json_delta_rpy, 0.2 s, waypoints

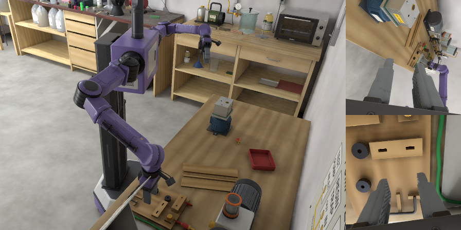R 284 -663 74, 0 1 -100, -22 -98 -1, 40. L 415 200 331, 19 -80 -57, 15 -55 82, 30. Base. Camera 451 -1417 934, -11 84 -53, 98 17 6

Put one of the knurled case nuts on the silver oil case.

{"right": {"position": {"x": 0.3, "y": -2.0, "z": -14.0}, "rotation": {"roll": -0.4, "pitch": 0.0, "yaw": -0.1}}, "left": {"position": {"x": -0.6, "y": -0.4, "z": -1.0}}, "base": {"forward": 0.6, "left": 0.0, "turn_left": 0.0}}
